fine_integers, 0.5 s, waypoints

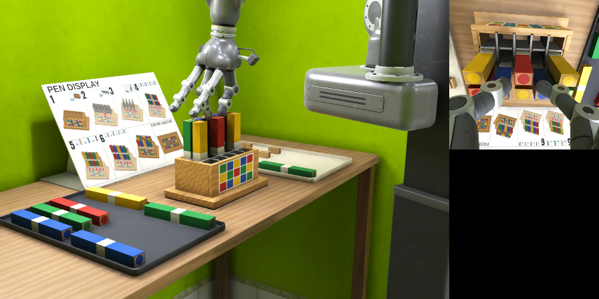R 471 170 213, 8 8 -99, -37 93 4, 34, tips 0 -30 176, 30 123 158, 0 27 178, -30 123 158. Base. Camera -644 863 433, 82 -53 -24, -54 -84 0
47051,17011,21273,-5663,29978,955,3378,0,-2983,17643,3034,12310,15847,0,2725,17773,-3034,12315,15842,0,0,0

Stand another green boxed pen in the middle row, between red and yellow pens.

45379,9724,22236,-5663,29963,955,3474,0,-2964,17635,3034,12412,15751,0,2739,17862,-3034,12505,15654,22,-2,-9
